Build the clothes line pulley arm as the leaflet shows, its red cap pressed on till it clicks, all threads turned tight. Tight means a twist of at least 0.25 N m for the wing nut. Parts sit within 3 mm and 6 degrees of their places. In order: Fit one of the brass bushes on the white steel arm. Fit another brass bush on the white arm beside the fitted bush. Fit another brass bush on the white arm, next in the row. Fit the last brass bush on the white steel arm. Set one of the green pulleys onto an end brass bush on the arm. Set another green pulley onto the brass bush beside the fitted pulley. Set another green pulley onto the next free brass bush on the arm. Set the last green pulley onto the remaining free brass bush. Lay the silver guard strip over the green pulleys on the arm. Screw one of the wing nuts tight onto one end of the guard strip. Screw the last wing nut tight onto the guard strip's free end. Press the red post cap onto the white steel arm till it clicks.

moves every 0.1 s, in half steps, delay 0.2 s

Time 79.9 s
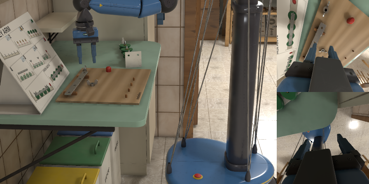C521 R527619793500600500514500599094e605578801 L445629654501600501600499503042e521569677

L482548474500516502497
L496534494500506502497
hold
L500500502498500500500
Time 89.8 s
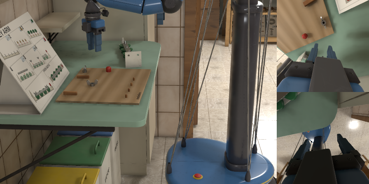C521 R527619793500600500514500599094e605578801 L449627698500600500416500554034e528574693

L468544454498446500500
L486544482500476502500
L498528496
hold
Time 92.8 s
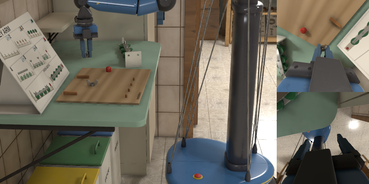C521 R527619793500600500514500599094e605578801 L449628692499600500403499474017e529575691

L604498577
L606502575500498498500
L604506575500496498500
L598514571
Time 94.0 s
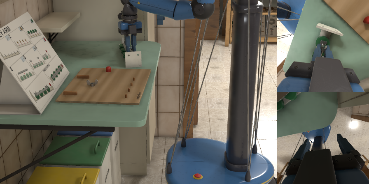C521 R527619793500600500514500599094e605578801 L490635722500600500404500472017e563582692

L500508502
L500516502
L500518500
L500516500
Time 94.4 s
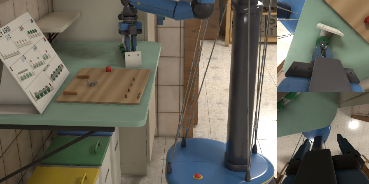C521 R527619793500600500514500599094e605578801 L490637722500600500404500472017e563582692

L500512500
hold
hold
L500500502500548500500
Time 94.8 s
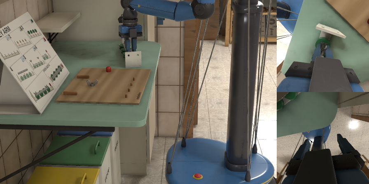C521 R527619793500600500514500599094e605578801 L490639722500600500404500472017e564582691

L500500502500596500500
L500500502500612500500
L500500502500612500500
L500500502500612500500
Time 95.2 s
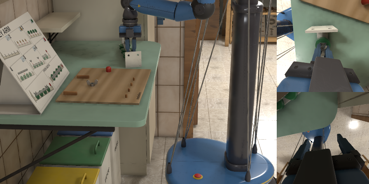C521 R527619793500600500514500599094e605578801 L490639722500600500404500529017e564582691

L500500502500614500500
L500500500500614500500
L500500500500614500500
L500500500500614500500
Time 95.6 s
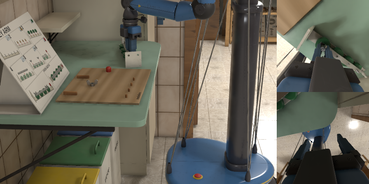C521 R527619793500600500514500599094e605578801 L490639722500600500459500591017e564582691

L500500500500614500500
L500500500500614500500
L500500500500612500500
L500500500500612500500
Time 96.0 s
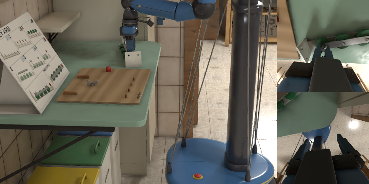C521 R527619793500600500514500599094e605578801 L490639722500600500544500590017e564582691

L500500500500614500500
L500500500498614500500
L498500500498614500500
L498500500500612500500
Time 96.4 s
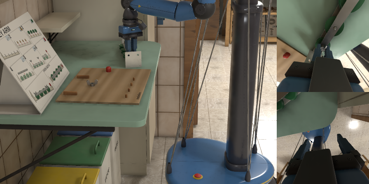C521 R527619793500600500514500599094e605578801 L490639722500600500597500525017e564582691

L498500500500612500500
L498500502500614500500
L498500502500614500500
L498500502500612500500
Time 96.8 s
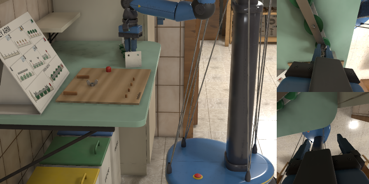C521 R527619793500600500514500599094e605578801 L490639722500600500575500434017e564582691

L498500502500612500500
L498500502500614500500
L498502502500606500535
L498502500500564500500
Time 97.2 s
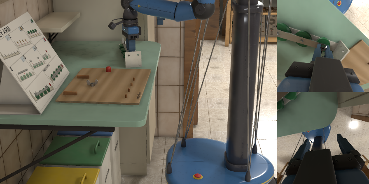C521 R527619793500600500514500599094e605578801 L490639722500600500509500400017e564582691

L498500500500522500500
hold
L500500500
hold
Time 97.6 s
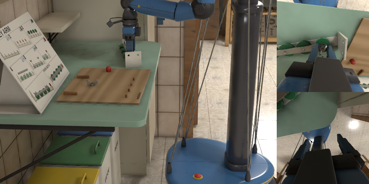C521 R527619793500600500514500599094e605578801 L489639722500600500479500402052e563582691

L502500500500490500500
L502500500500450500500
L502498500500406500500
L500498500500386500500
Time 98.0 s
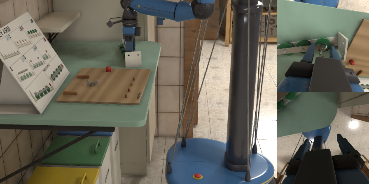C521 R527619793500600500514500599094e605578801 L490639722500600500506500400052e564582691

L500500500500384500500
L500500500500384500500
L502500500500382500500
L500498500500382500500
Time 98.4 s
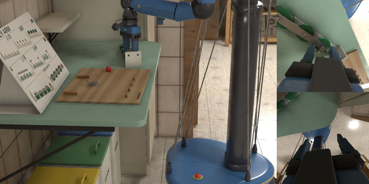C521 R527619793500600500514500599094e605578801 L490639722500600500575500434052e564582691

L500498500500382500500
L500500500500384500500
L500500500500384500500
L500500500500382500500
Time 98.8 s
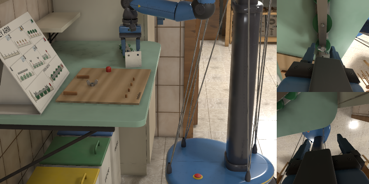C521 R527619793500600500514500599094e605578801 L490639722500600500598500518052e564582691

L500500500500382500500
L500500500500384500500
L500498500500384500500
L500498500500382500500
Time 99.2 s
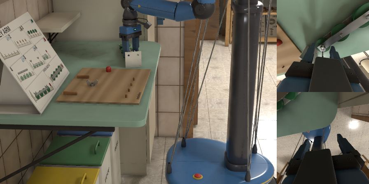C521 R527619793500600500514500599094e605578801 L490639722500600500548500588052e564582691

L500500500500382500500
L500500500500384500500
L500500500500384500500
L500500500500382500500
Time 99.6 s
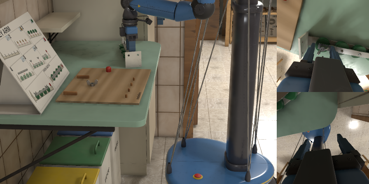C521 R527619793500600500514500599094e605578801 L490639722500600500451500587052e564582691

L500500500500382502500
L500500500500384502500
L502500500502384500500
L502498500502382500500
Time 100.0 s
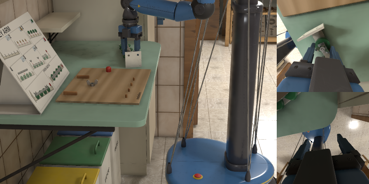C521 R527619793500600500514500599094e605578801 L490639722500600499404500526052e564582691

L500498500500382500500
L500500500500384500500
L500500500500392500460
L500500500500432500460
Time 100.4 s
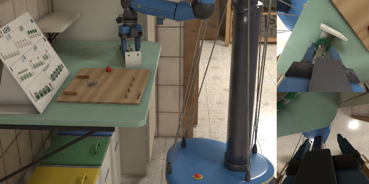C521 R527619793500600500514500599094e605578801 L490639722500600500419500441052e564582691

L500500500500476500460
hold
L500500500500502500466
hold
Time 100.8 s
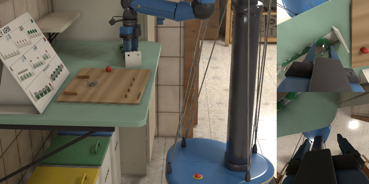C521 R527619793500600500514500599094e605578801 L490639722500600500441500419022e564582691

L500498500500500500500
hold
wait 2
L500498500500550500500
L500498500500600500500
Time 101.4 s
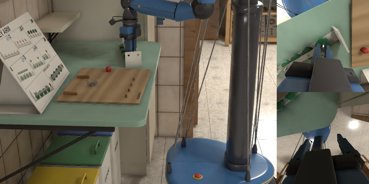C521 R527619793500600500514500599094e605578801 L490639722500600500441500420018e564582691

L500500500500616500500
L500500500500616500500
L500500500500616500500
L500500500500618500500
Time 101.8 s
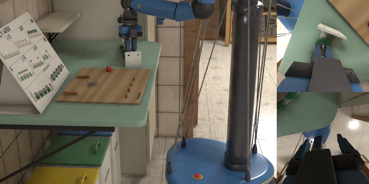C521 R527619793500600500514500599094e605578801 L490639722500600500401500489018e564582691

L500500500500618500500
L500500500500616500500
L498500500500618500500
L498500500500618500500
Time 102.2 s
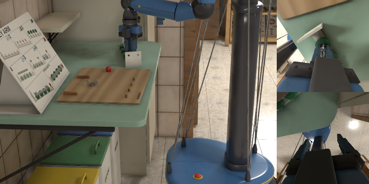C521 R527619793500600500514500599094e605578801 L490639722500600500438500578018e564582691

L498500500500618500500
L498500500500618500500
L498500500500616500500
L498500500500616500500
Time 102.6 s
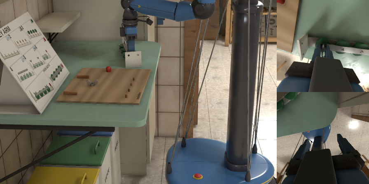C521 R527619793500600500514500599094e605578801 L490639722500600500512500599018e564582691

L498500502500618500500
L498500502500618500500
L498500502500618500500
L498500502500618500500
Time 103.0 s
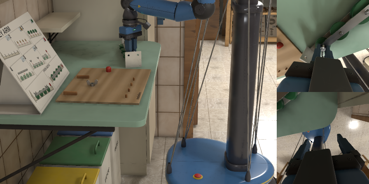C521 R527619793500600500514500599094e605578801 L490639722500600500590500543018e564582691

L500500502500616500500
L500500502500616500500
L500500502500618500500
L500500502502618500500
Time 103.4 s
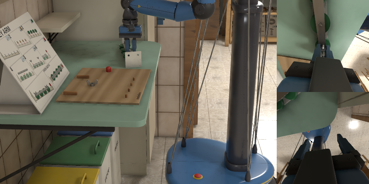C521 R527619793500600500514500599094e605578801 L490639722500600499594500467018e564582691

L500500502500618500500
L500500502500618500500
L500500502500618500500
L500500502500608500534
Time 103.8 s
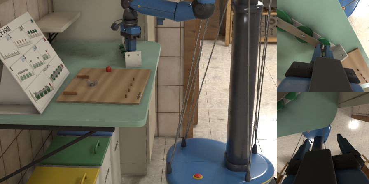C521 R527619793500600500514500599094e605578801 L490639722500600500521500402018e564582691

L500500502500566500500
L500500500500524500500
hold
hold
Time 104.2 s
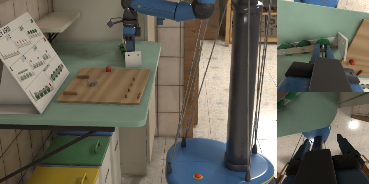C521 R527619793500600500514500599094e605578801 L490640722500600500480500402036e564582691

hold
L500498500500490500500
L500498500500450500500
L500500500500406500500
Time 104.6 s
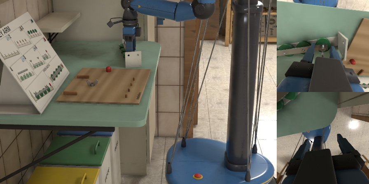C521 R527619793500600500514500599094e605578801 L490639722500600500483500402052e564582691

L500500500500386500500
L500500500500384500500
L500500500500384500500
L500500500500382500500
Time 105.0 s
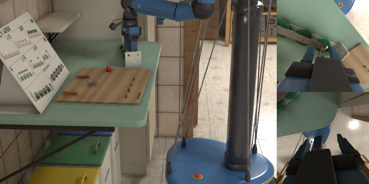C521 R527619793500600500514500599094e605578801 L490639722500600500558500419052e564582691

L500498500500382500500
L502498500500384500500
L500500500500384500500
L500500500500382500500
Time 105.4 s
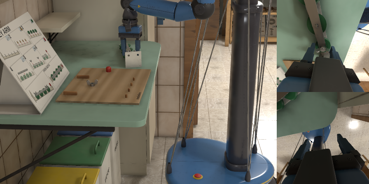C521 R527619793500600500514500599094e605578801 L490639722500600500600500495052e564582691

L500500500500382502500
L500500500500384500500
L500500500500384500500
L500500500500384500500
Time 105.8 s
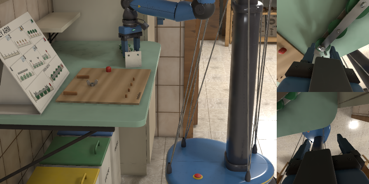C521 R527619793500600500514500599094e605578801 L490640722500600500566500575052e564582691

L502500500500384500500
L500498500500390500460
L500498500500432500460
L500500500500478500460
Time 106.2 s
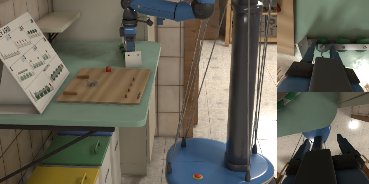C521 R527619793500600500514500599094e605578801 L490639722500600500484500599052e564582691

hold
L500500500500500500466
hold
hold
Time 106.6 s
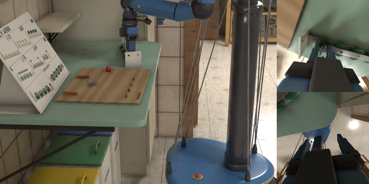C521 R527619793500600500514500599094e605578801 L490640722500600499475501597018e563582691

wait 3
L500498500500550500500
L500500500500600500500
L500500500500616500500
L500500500500616500500
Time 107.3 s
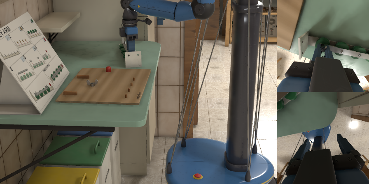C521 R527619793500600500514500599094e605578801 L490640722500600500501500600017e564582691

L500500500500618500500
L500500500500618500500
L500500500500616500500
L500500500500616500500
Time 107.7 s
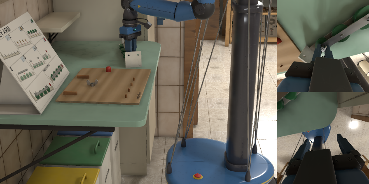C521 R527619793500600500514500599094e605578801 L490640722500600500579500562017e564582691

L500500500500618500500
L500500500500618500500
L500500500500618500500
L500500500500616500500
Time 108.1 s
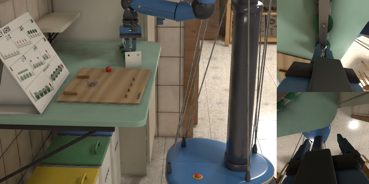C521 R527619793500600500514500599094e605578801 L490640722500600500597500477017e564582691

L500500500500616500500
L498500500500618500500
L498500500498618500500
L498500500498608500535
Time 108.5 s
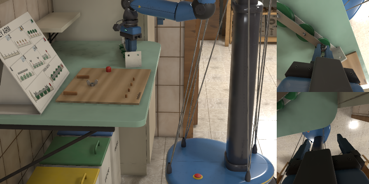C521 R527619793500600500514500599094e605578801 L490640722500600500543500410017e564582691

L498500500500566500500
L498498500500524500500
hold
hold
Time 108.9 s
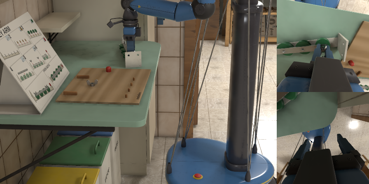C521 R527619793500600500514500599094e605578801 L490640722500600500481500402032e564582691

L502500500
L502500500500490500500
L500500500500450500500
L500500500500406500500
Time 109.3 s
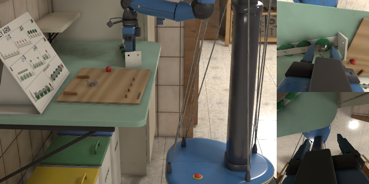C521 R527619793500600500514500599094e605578801 L490640722500600500481500402052e564582691

L500500500500386500500
L500500500500384500500
L500500500500384500500
L500500500500382500500
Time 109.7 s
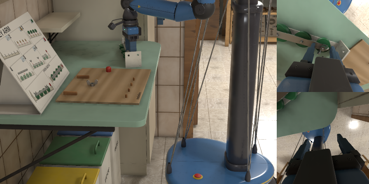C521 R527619793500600500514500599094e605578801 L490640722500600500549500413052e564582691

L500500500500382500500
L500498500500384500500
L500498500500384500500
L500500500500382500500
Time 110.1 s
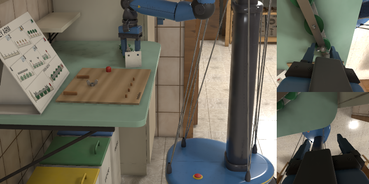C521 R527619793500600500514500599094e605578801 L490640722500600500599500484052e564582691

L502500500500382500500
L502500500500384500500
L500500500500384500500
L500500500500382500500
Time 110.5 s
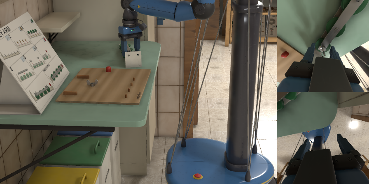C521 R527619793500600500514500599094e605578801 L490640722500600500574500568052e564582691

L500500500500382500500
L500500500500384500500
L500498500500384500500
L500498500500384500500
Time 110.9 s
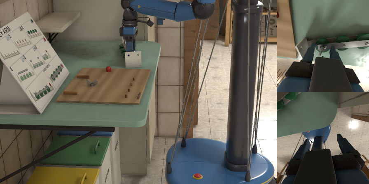C521 R527619793500600500514500599094e605578801 L490640722500600500482500598052e564582691

L500500500500382500500
L500500500500382500500
L500500500500384502500
L500500500500384502500
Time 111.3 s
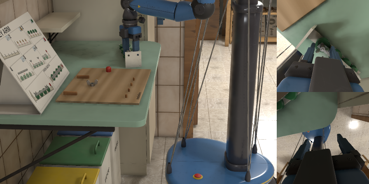C521 R527619793500600500514500599094e605578801 L490640722500600500417500556052e564582691

L500500500500382500500
L500498500500382500500
L500498500500384500500
L500500500500392500460
